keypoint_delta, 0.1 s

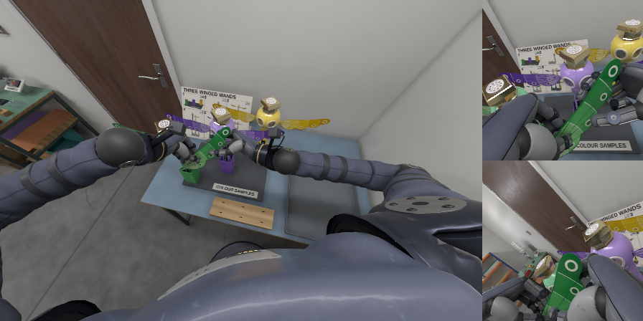R -88 388 301, -97 16 -19, -18 5 98, 24, tips 15 27 124, 23 66 125, 6 66 125, -10 41 66, -21 39 60. L -139 417 278, 41 91 -4, 14 -11 -98, 0, tips 16 -44 124, 20 -55 126, 5 -52 124, -12 -48 121, -27 -51 109. Base. Head -16 57. Camera 809, 0 84 54, 100 0 0

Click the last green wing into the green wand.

R504492510507508485502516493t500501500i500500500m500499500r500500500l500500500 L500500500t503468482i499523488m500507496r501504498l500500500 B500500500
